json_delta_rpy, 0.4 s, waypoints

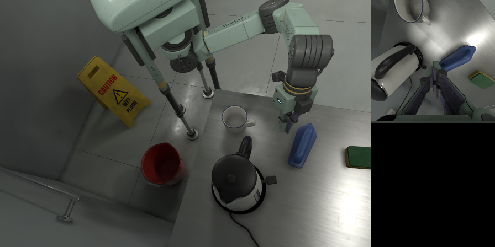R 698 115 189, 19 -24 -95, 10 97 -22, 0. Camera 877 -108 876, -44 -2 -90, 44 87 -24

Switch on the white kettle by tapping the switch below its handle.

{"arm": {"position": {"x": 54.4, "y": -28.3, "z": -27.5}, "rotation": {"roll": -1.3, "pitch": -1.8, "yaw": -0.5}}}
